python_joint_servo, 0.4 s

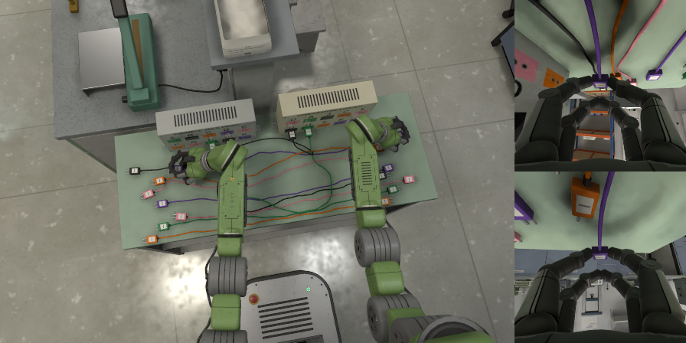R joints 6 11 48 42 -12 -104 15, 613 -430 908, 12 -72 -69, 99 16 0, 18, tips 18 -17 146, 18 17 146, -18 6 146, -18 -5 146. L joints -10 8 55 36 -10 -113 28, 619 286 908, 19 71 -68, -97 25 0, 17, tips 18 16 146, 18 -17 145, -18 -5 147, -18 4 148. Torso joints 698. Base. Camera 280 91 2014, 25 -4 -97, -17 -99 0
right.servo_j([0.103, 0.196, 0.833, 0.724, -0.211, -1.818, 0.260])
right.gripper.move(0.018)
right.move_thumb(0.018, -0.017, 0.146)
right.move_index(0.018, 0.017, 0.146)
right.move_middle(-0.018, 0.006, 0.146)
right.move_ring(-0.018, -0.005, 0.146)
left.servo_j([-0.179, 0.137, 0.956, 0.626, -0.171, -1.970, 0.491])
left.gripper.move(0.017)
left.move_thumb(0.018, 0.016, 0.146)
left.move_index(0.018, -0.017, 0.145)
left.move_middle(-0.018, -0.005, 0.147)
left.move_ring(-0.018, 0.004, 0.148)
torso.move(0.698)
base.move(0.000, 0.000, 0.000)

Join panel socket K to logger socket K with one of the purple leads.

right.servo_j([0.065, -0.042, 0.984, 0.942, -0.168, -1.727, -0.053])
right.gripper.move(0.003)
right.move_thumb(0.018, -0.006, 0.142)
right.move_index(0.018, 0.001, 0.140)
right.move_middle(-0.018, -0.008, 0.138)
right.move_ring(-0.018, 0.009, 0.138)
left.servo_j([-0.258, -0.076, 1.099, 0.815, -0.174, -1.876, 0.208])
left.gripper.move(0.002)
left.move_thumb(0.018, -0.007, 0.134)
left.move_index(0.018, 0.016, 0.128)
left.move_middle(-0.018, 0.030, 0.122)
left.move_ring(-0.018, -0.033, 0.121)
